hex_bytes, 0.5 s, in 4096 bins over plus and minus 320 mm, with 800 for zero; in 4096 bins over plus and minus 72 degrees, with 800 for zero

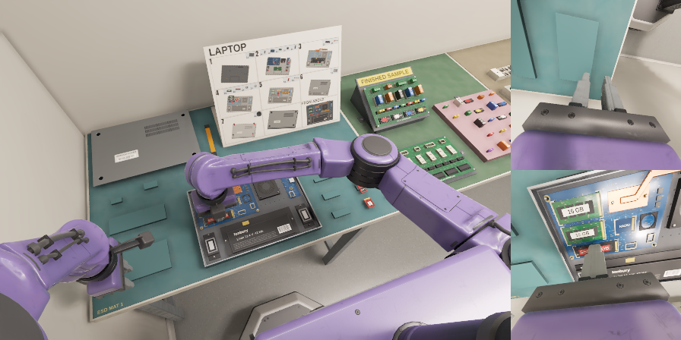R -83 678 291, 1 100 0, 94 -1 33, 0. L -272 639 124, 0 100 0, 32 0 -95, 25. Base. Camera 712, 2 84 54, 100 -2 0

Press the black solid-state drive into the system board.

8027FE885800800800FFF800800800800800800BC6800800800
